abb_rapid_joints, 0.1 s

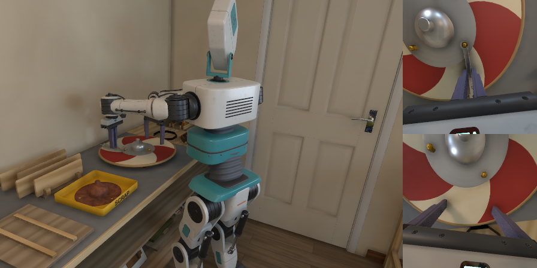R joints 80 -3 -90 46 83 -84 -47, 558 7 39, 0 0 -100, 99 12 0, 128. L joints 83 30 -94 58 -91 81 -126, 591 254 44, -1 1 -100, -43 90 1, 12. Torso joints 382. Base. Camera -810 904 684, 68 -64 -35, -67 -74 5
T_ROB_R: MoveAbsJ [80.0,-2.7,-90.3,46.5,82.7,-83.5,-47.4], vmax, fine, tool0;
T_ROB_R: g_MoveTo 128.0;
T_ROB_L: MoveAbsJ [82.8,29.5,-93.8,57.8,-91.3,81.2,-125.7], vmax, fine, tool0;
T_ROB_L: g_MoveTo 12.4;
Set_torso [382.3];
Set_base [0.0,0.0,0.0];

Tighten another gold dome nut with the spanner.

T_ROB_R: MoveAbsJ [78.1,-3.6,-91.3,44.7,81.8,-81.5,-48.0], vmax, fine, tool0;
T_ROB_L: MoveAbsJ [82.7,26.7,-93.6,55.2,-91.4,80.8,-138.3], vmax, fine, tool0;
T_ROB_L: g_MoveTo 0.0;
Set_torso [380.9];
